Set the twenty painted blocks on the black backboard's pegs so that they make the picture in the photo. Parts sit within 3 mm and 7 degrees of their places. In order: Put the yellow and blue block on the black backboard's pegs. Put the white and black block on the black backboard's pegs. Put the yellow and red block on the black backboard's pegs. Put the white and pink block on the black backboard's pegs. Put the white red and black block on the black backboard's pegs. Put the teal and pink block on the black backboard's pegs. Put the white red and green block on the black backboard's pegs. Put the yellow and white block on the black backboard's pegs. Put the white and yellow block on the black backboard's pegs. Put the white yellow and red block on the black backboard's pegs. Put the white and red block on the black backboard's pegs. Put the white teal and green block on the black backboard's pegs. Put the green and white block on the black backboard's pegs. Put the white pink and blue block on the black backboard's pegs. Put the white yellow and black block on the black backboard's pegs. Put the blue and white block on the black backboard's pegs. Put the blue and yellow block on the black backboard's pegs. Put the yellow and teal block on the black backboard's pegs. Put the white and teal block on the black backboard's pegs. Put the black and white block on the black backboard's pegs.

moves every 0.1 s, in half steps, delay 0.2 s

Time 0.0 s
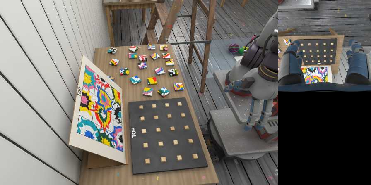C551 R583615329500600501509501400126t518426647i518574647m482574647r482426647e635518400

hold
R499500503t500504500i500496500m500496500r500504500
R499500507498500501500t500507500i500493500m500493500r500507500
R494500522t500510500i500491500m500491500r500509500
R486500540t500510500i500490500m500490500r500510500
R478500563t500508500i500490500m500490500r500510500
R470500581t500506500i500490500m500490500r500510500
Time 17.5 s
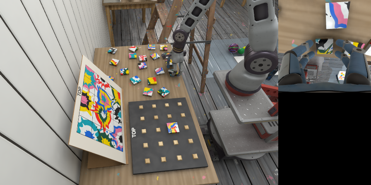C551 R551680439500600500477500597060t519462647i518538646m482538646r482462647e590532423

R500504500
hold
hold
hold
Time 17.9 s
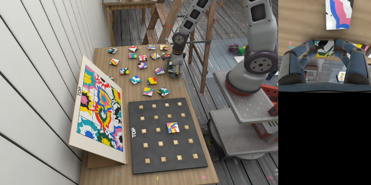C551 R551683439500600500477500597060t519462647i518538646m482538646r482462647e588533424

Rt500504500i500497500m500497500r500503500
R500502500t500507500i500493500m500493500r500507500
R500504500t500510500i500490500m500490500r500510500
R500502500t500510500i500489500m500489500r500511500
R500490500t500501500i500499500m500497500r500504500
R499476498t500504499i500493499m500495499r500506499
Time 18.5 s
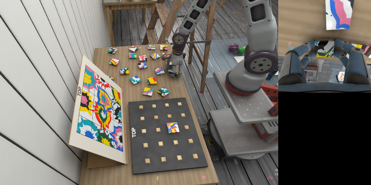C551 R551683439500600500477500597048t519469647i518533647m482532646r482467647e587533424

R500462496500498500500t500508497i500487497m500489497r500511497
R499456487500494500500t500511497i500483496m500485496r500515496
R500456468500482500500i500484496
R502460445500470500500
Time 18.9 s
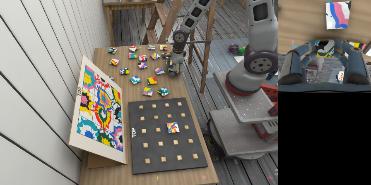C551 R551679438500600500476500597046t519470647i518532647m482531647r482469647e591531423

R503470421500458500500
R504478402500448500500
R502488387500442500500
R505492382499438498500
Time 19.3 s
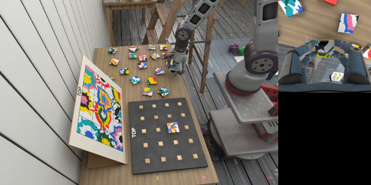C551 R552671428500600500458500591045t519470646i518531647m482531646r482470647e599526415

R504498380499436498500
R503500378498436501500
R503500378498436501500
R504500380497436499500
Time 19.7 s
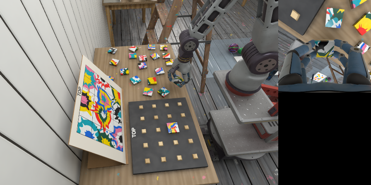C551 R552669405500600501424500565045t519470646i518531647m482531646r482470647e601525404

R503502383497438499500
R502504387498442501500
R504506402498448501500
R502506418497456499500
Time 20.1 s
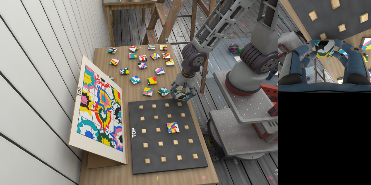C551 R553669380500600500403500526045t519470646i518531647m482531646r482470647e601525394

R501506444499470498500
R499504464500482500500
R500502483498492501500
hold
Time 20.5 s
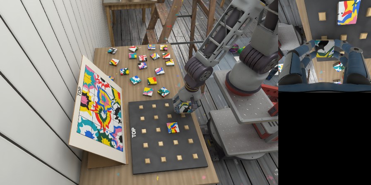C551 R553670363500600501400500495045t519470646i518531647m482531646r482470647e600527385

hold
hold
hold
hold
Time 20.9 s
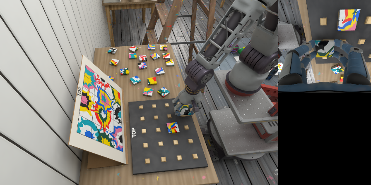C551 R553670361500600500400500491045t519470646i518531647m482531646r482470647e599528384

R500500500500498500500
hold
hold
R501508497
R501518497
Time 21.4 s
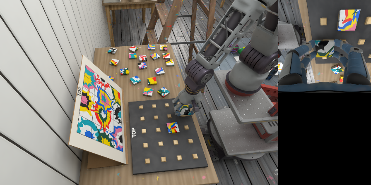C551 R553670361500600500400500490045t519470646i518531647m482531646r482470647e599528384

R501526497500498500500
R502528499
R502526499500498500500
R502520499
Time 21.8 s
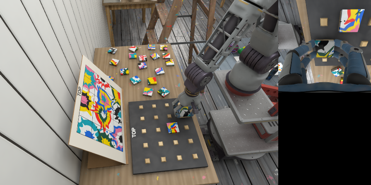C551 R553674361500600500401500489045t519470646i518531647m482531646r482470647e597529383

R500514500
R500510500
R500508500
R500506500
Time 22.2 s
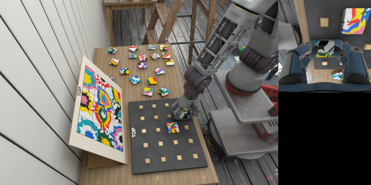C551 R554678361500600500401500489045t519470646i518531647m482531646r482470647e593531381

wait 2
R500500500
hold
Rt500508498i500488497m500489497r500510497
Rt500503499i500496499m500496499r500504499
R500502500t500499500i500501500m500501500r500500501
Rr500499500
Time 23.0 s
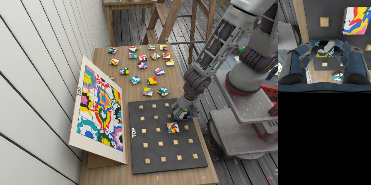C551 R554679361500600500401500489045t519470646i518531647m482531646r482469646e592532380

R500500500t500499500m500501500
R500498500t500499500i500501500r500499500
R500496500t500497500i500503500m500503500r500497500
R500486500t500494500i500506500m500506500r500493500
R500476500i500504500m500505500r500494500
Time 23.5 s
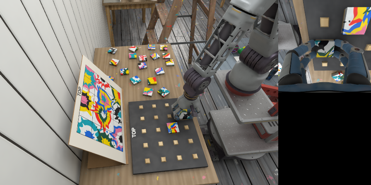C551 R554679361500600500401500489049t519468647i518533647m482533646r482468646e592532380

R498468505r500497500
R494468511m500501500
R484470530
R470476549
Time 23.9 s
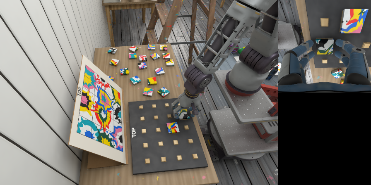C551 R554675361500600500401500489059t519463646i518538647m482538646r482462646e596529382

R456482573
R445486589502502499500
R437492602
R434496606
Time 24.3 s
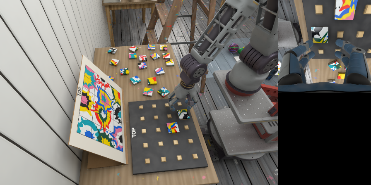C551 R548670370500600499401500489059t519462647i518538647m482538646r482462646e597528389

R434498610501502502500
R434500610
R435504608
R437506601
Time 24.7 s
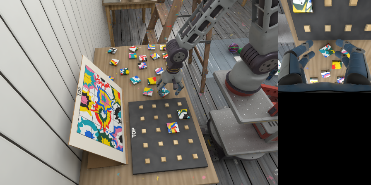C551 R535668392500600499400500490059t519462647i518538647m482538646r482462646e591529399

R447508588
R456510573503502501500
R469508551
R480506532
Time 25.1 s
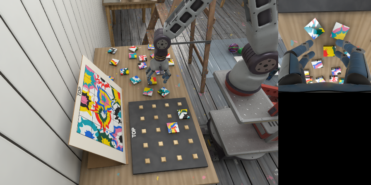C551 R523670412500600499400500491059t519462647i518538647m482538646r482462646e583533408

R491502514
R496502506
hold
hold
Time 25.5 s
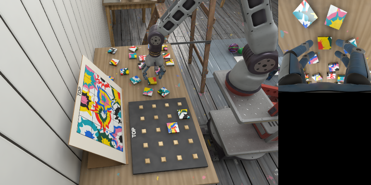C551 R518671420500600500400500491059t519462647i518538647m482538646r482462646e580536412

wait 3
R500514500
R501528502
R501542502
R501544502500502500500
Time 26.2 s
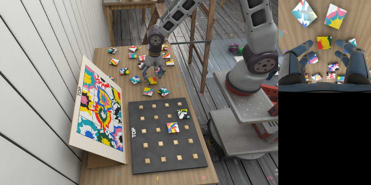C551 R518672420500600500400500491059t519462647i518538647m482538646r482462646e579536412

R501540502
R501530502
R500518500
R500510500
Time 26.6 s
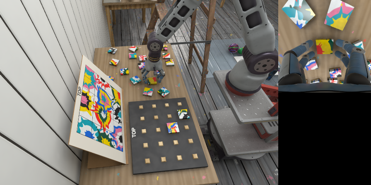C551 R518680421500600500400500492059t519462647i518538647m482538646r482462646e574540413

hold
hold
hold
Rt500502500i500498500m500498500r500502500
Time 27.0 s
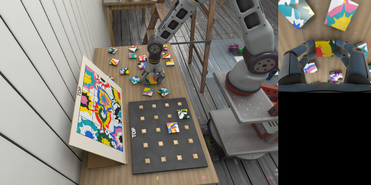C551 R518683421500600500400500492059t519462647i518538647m482538646r482462646e572542413

R500502500t500505500i500495500m500495500r500505500
R500504500t500508500i500491500m500492500r500508500
R500502500t500510500i500489500m500490500r500510500
R500490500i500493500
R500474500t500503499i500494499m500495499r500505499
R503460497t500507497i500488496m500489497r500510497
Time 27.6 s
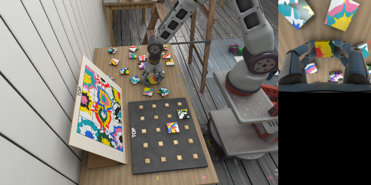C551 R518683421500600500400500492047t519469647i518532647m482532647r482469647e572542413

R506454489t500510497i500484495m500485496r500514496
R519454473
R534458456i500486497m500487497
R552468436499498498500
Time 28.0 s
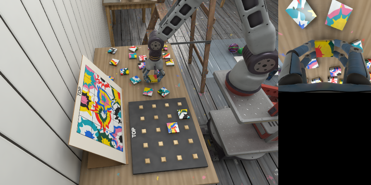C551 R519676420500600500400500492045t519469646i518530646m482531646r482469646e577538412

R563478421
R571488409
R576494403500498500500
R576500405
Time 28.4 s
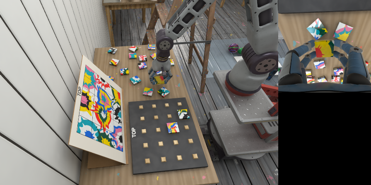C551 R528669408500600500400500491045t519469646i518530646m482531646r482469646e587531406

R571502409
R561504422
R551506434497498499500
R536506455
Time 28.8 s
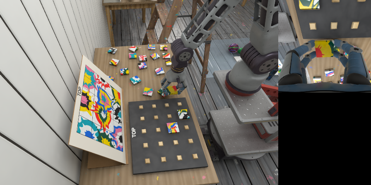C551 R543669389500600501400500491045t519469646i518530646m482531646r482469646e596527397

R523504471
R512502487
R504500494
hold
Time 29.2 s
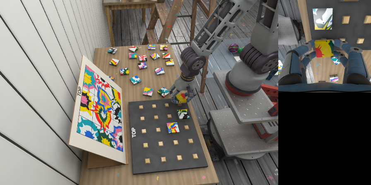C551 R552670378500600500401500490045t519469646i518530646m482531646r482469646e600526393

hold
hold
hold
hold
R500510500500502500500
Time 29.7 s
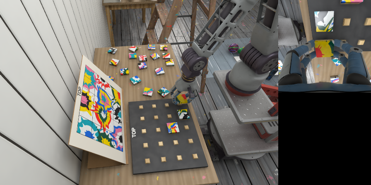C551 R552670378500600500401500490045t519469646i518530646m482531646r482469646e600526392

R500518500
R500528500500502500500
R500530500
R500526500
R500520500
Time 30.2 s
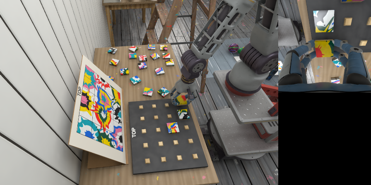C551 R552673378500600500400500491045t519469646i518530646m482531646r482469646e597527391

R500514500
R500512500
R500508500
R500506500
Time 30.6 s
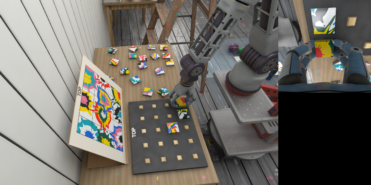C551 R552678378500600500400500491045t519469646i518530646m482531646r482469646e592530390

hold
hold
hold
R500502500t500505499i500493499m500493499r500507499
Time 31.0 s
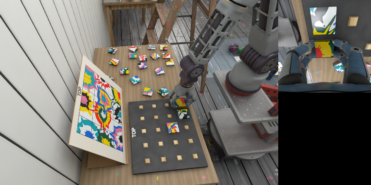C551 R552679378500600500400500491045t519469646i518530646m482531646r482469646e591530390

Rt500501500i500499500m500499500r500501500
Rt500499500i500501500m500501500r500499500
R500498500
R500498500t500499500i500501500m500501500r500499500
R500494500t500499500m500501500r500499500
R500486500t500495500i500505500m500505500r500495500
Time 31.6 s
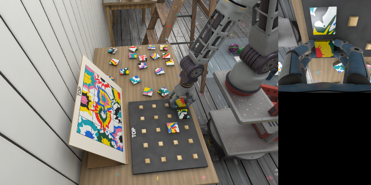C551 R552679377500600500400500491049t519468646i518532647m482532646r482468647e591530390

R500474500t500495500i500505500m500505500r500495500
R497470503
R494470511
R483472528
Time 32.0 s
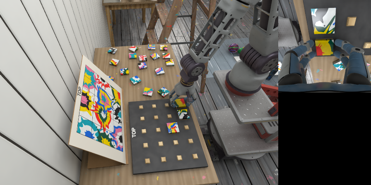C551 R552676378500600500400500491056t519464646i518536647m482536646r482464647e594529390

R471474546500498500500i500501500
R456480567500494500500
R447486583502492499500
R441492595502492499500
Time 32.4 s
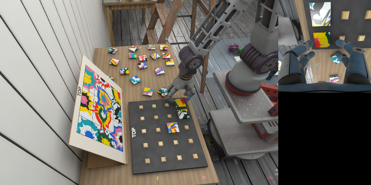C551 R549670383500600499400500491059t519462646i518537647m482537646r482463647e598527395

R439496600503494501500
R436498603503494501500
R435500601503492501500
R435500601500492500500
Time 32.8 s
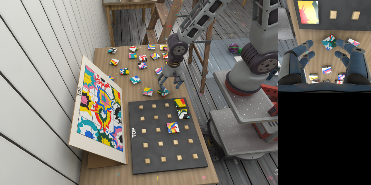C551 R537668401500600500401500485059t519462647i518538647m482537646r482463647e593528403

R435500601500492500500
R436500603503492501500
R437500601503492501500
R438502598503494501500
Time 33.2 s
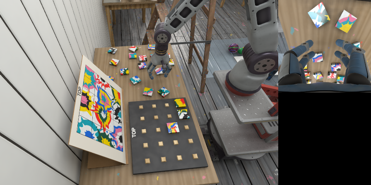C551 R524668422501600499402500480059t519462647i518538647m482537646r482463647e585533413

R440506593501494502500
R448510581501494502500
R456512569500494500500
R470510549502496499500
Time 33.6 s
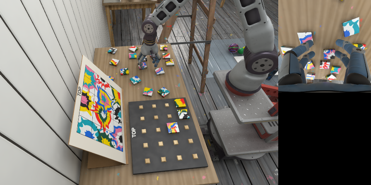C551 R511669442500600500403500475059t519462647i518538647m482537646r482463647e577540423

R480506532
R490502513
hold
R500500500
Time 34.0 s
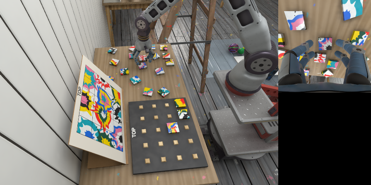C551 R505671453501600500404501472059t519462647i518538647m482537646r482463647e572545429

hold
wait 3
R500514500
R499528503
R499542503
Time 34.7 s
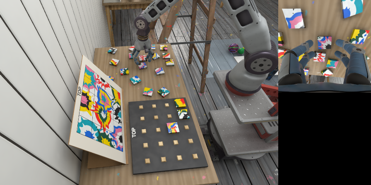C551 R504671454500600500404500472059t519462647i518538647m482537646r482463647e571545429

R499544503
R501540502
R501532502
R500518500
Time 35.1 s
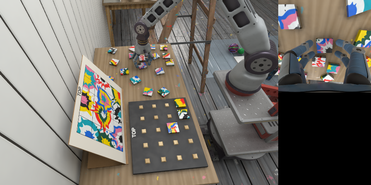C551 R504679454501600500404501472059t519462647i518538647m482537646r482463647e568549430

R500510500
R500504500
hold
hold
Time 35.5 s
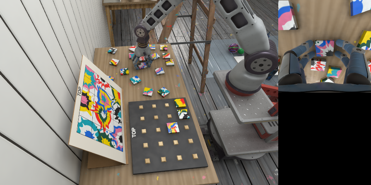C551 R504683454500600500404500472059t519462647i518538647m482537646r482463647e566551431

hold
Rt500503500i500496500m500497500r500503500
R500502500t500507500i500493500m500493500r500507500
Rt500510500i500490500m500490500r500510500
Rt500511500i500489500m500489500r500511500
R500490500t500502499i500496499m500497499r500503499
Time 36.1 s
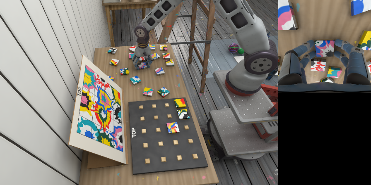C551 R504683455500600500404500472050t519467647i518533647m482533646r482467647e566551431

R501476497t500505499i500491498m500491498r500509498
R502460495500502500500t500509497i500485496m500485496r500514496
R506452487500506500500t500510497i500485496r500515496
R513452467500512500500
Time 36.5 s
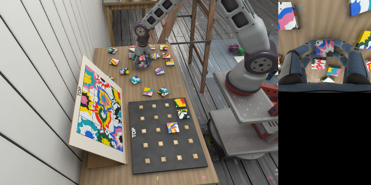C551 R504680454500600500404500472046t519469647i518531647m482531646r482469647e567550431

R521458444500520500500
R531468416500528500500
R539476398498536501500
R544486383498540501500
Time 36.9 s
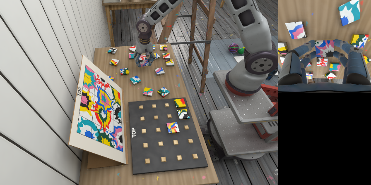C551 R507671446500600500401500483045t519470646i518531646m482531646r482469646e572544426

R546492378497542499500
R547498376499542498500
R547500376499544498500
R547500376498544501500
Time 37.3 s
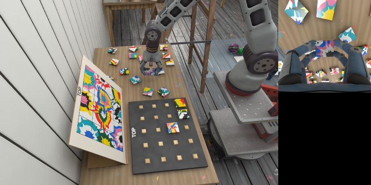C551 R516668422500600500401500511045t519470646i518531646m482531646r482469646e580536414

R547500376498544501500
R547500376497544499500
R547500374497544499500
R547500376497544499500
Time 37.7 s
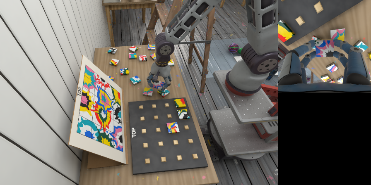C551 R526668397500600501409499541045t519470646i518531646m482531646r482469646e586532402

R547500376497544499500
R547500376497544499500
R547500376497544499500
R547500376497544499500
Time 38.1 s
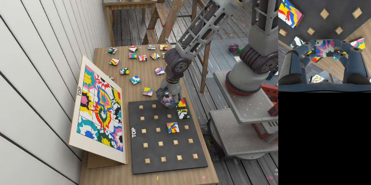C551 R536668371500600501426500567045t519470646i518531646m482531646r482469646e591530390

R547500376497544499500
R547500374497542499500
R547500376497542499500
R546502378499542498500
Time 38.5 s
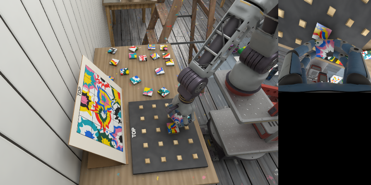C551 R545668346500600500450500586045t519470646i518531646m482531646r482469646e595531379

R542502384499542498500
R537506399497536499500
R531504416498530501500
R522504442498520501500
